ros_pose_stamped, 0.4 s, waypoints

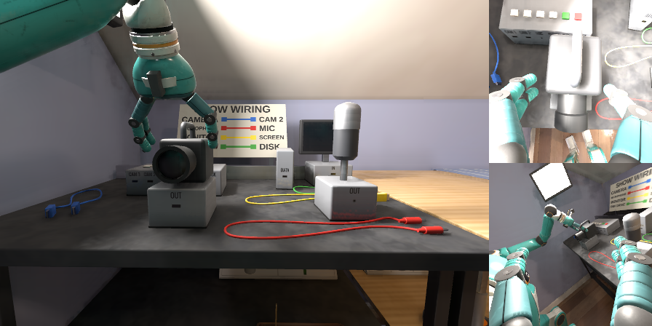R 252 -366 1069, 70 71 -7, 63 -67 -40, 126, tips 0 -75 146, 12 74 147, -12 74 147. L 598 -64 928, 50 -20 -84, -37 -93 0, 102, tips 0 60 145, 12 -59 147, -12 -59 147. Base. Camera 178 -32 938, 93 -35 -12, -35 -94 0
right_pose: {position: {x: 0.2518, y: -0.3660, z: 1.0690}, orientation: {x: -0.719, y: -0.135, z: -0.563, w: 0.386}}
right_gripper: {position: 0.1261}
right_thumb: {thumb_x: 0.0000, thumb_y: -0.0749, thumb_z: 0.1456}
right_index: {index_x: 0.0115, index_y: 0.0736, index_z: 0.1467}
right_middle: {middle_x: -0.0115, middle_y: 0.0736, middle_z: 0.1467}
left_pose: {position: {x: 0.5982, y: -0.0636, z: 0.9280}, orientation: {x: 0.942, y: -0.183, z: 0.276, w: 0.053}}
left_gripper: {position: 0.1020}
left_thumb: {thumb_x: 0.0000, thumb_y: 0.0604, thumb_z: 0.1454}
left_index: {index_x: 0.0115, index_y: -0.0586, index_z: 0.1467}
left_middle: {middle_x: -0.0115, middle_y: -0.0586, middle_z: 0.1467}
base: {forward: 0.0000, left: 0.0000, turn_left: 0.000}

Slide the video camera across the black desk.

left_pose: {position: {x: 0.6117, y: -0.0756, z: 0.9043}, orientation: {x: 0.942, y: -0.183, z: 0.276, w: 0.053}}
left_gripper: {position: 0.1024}
left_thumb: {thumb_x: 0.0000, thumb_y: 0.0602, thumb_z: 0.1453}
left_index: {index_x: 0.0115, index_y: -0.0590, index_z: 0.1466}
left_middle: {middle_x: -0.0115, middle_y: -0.0590, middle_z: 0.1466}
